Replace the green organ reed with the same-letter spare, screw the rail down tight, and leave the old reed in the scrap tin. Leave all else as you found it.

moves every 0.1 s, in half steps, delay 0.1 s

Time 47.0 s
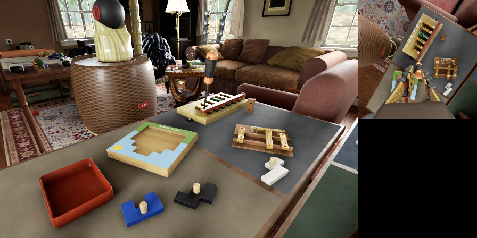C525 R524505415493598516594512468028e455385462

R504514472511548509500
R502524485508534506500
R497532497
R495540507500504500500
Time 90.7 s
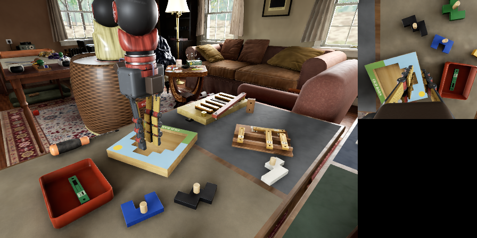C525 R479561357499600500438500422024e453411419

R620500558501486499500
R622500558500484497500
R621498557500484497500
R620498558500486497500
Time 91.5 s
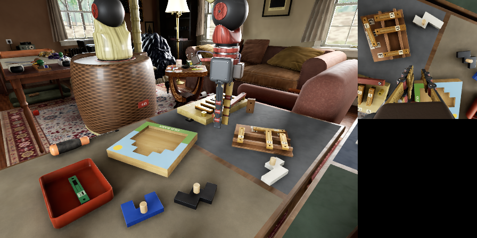C525 R529560381498600500456499410024e479414431

R618498557500486497500
R620500555501484499500
R618500554501484499500
R611504552500486497500
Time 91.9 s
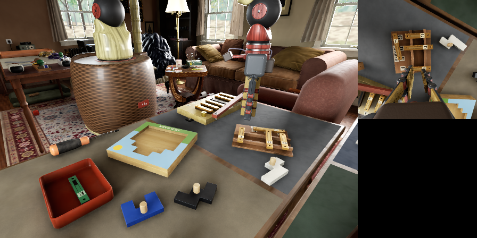C525 R554559393499600500465499406024e492419438

R589516543500490497500
R564530531500492497500
R533536515
R511532506
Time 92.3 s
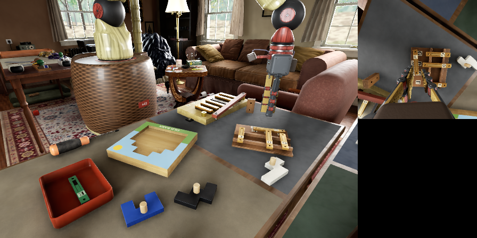C525 R573562402499600499473499404024e503427442

R499518499
R496506498
hold
hold
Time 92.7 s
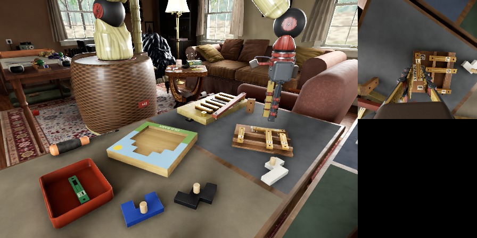C525 R575567403499600499474499403024e504430442

R497502500
hold
R496502498
hold
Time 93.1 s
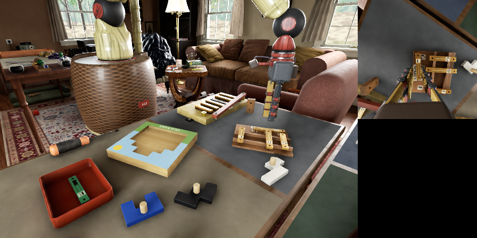C525 R575567403500600499474499403024e504430442

R496500498
hold
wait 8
R497498500
hold
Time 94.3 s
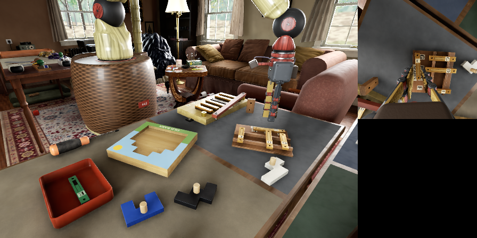C525 R575567403500600499474499403024e504430442

hold
hold
R500508500
R504514496
R510526493501498499500
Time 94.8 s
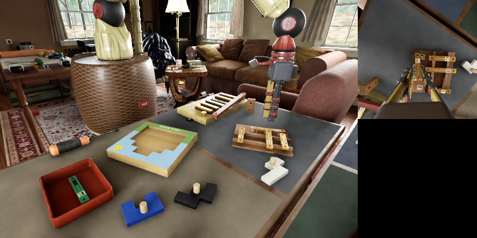C525 R575567402500600499474499404024e504430442

R514532492
R513536493
R509532495500500500500
R503524497
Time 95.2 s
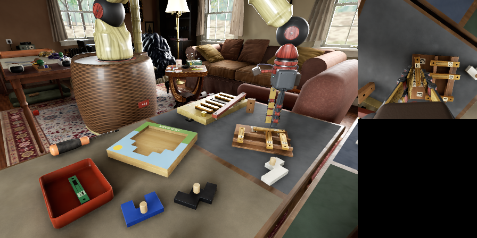C525 R578573401500600500475500403024e507436440

R499516499
hold
R497502500
hold
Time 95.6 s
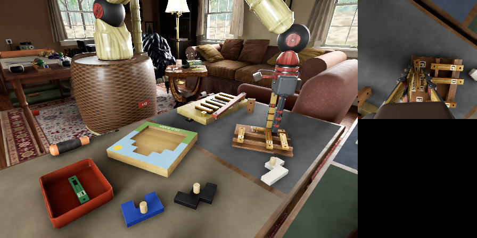C525 R579577401500600500475500403024e509439439

hold
R497502500
R497506500
R497508500
R497510500
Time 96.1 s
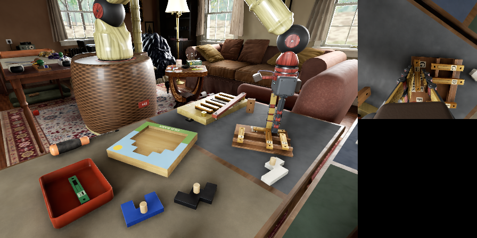C525 R579577401500600500475500403024e509439439

hold
R496504501
R497500500500500500497
hold
hold
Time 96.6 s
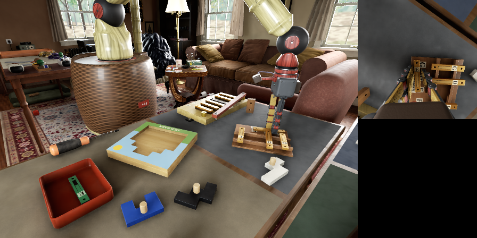C525 R579578401499600500475500403024e509440439

R497500500500500500496
hold
hold
R499500501499500499489
